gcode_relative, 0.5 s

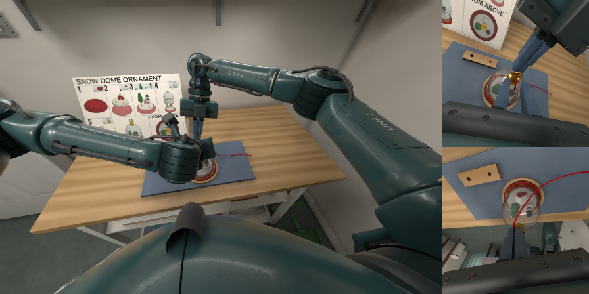R 473 4 168, -37 19 -91, 0 -98 -20, 1. L 424 5 170, 74 -11 -66, 1 -98 18, 20. Base. Camera 108 -14 505, 67 -12 -73, -17 -99 0

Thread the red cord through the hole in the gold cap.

T1 G91 G1 X0.0 Y0.0 Z0.0 A0.0 B0.0 C0.0 S0.0
T2 G91 G1 X4.4 Y-0.5 Z-3.9
